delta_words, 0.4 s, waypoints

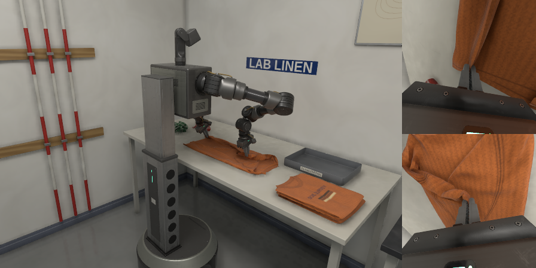R 295 679 1607, 19 97 17, -72 26 -64, 3. L 51 699 2017, 37 87 33, -64 50 -58, 2. Base. Camera 736, 0 32 95, 100 -1 0

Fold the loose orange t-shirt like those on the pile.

R left 4 down 18 near 4 tipaway 1 tipright 1 close 3 L left 2 down 7 near 2 tipaway 1 tipright 2 close 2 B500500500
